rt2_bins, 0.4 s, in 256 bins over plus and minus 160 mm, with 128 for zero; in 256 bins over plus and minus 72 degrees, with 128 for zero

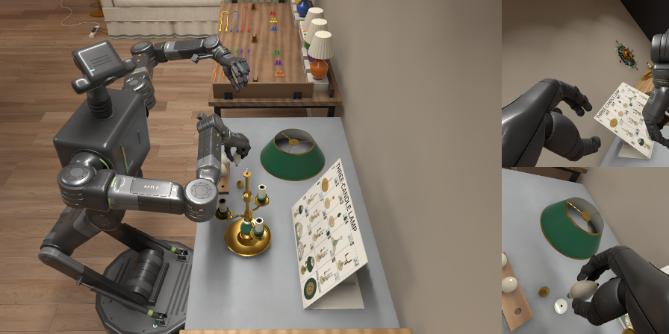R 377 204 196, 0 0 -100, 73 69 0, 24, tips 15 27 124, 24 66 125, 7 67 125, -10 41 57, -22 41 51. L 363 373 395, 49 -52 -70, -48 51 -71, 40, tips 15 -19 125, 23 -74 126, 6 -74 125, -10 -40 66, -21 -39 60. Base. Camera 612 -890 1197, -12 72 -69, 99 16 0

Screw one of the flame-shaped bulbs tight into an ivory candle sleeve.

0 191 111 181 128 128 147 229 128 128 128 128 128 128 128 128 128 128 128 128 128 129 127 128 128 128 128 128 128 149 128 128 128 128 128 128 128 128 128 128 128 128 128 128 128 128 128 128
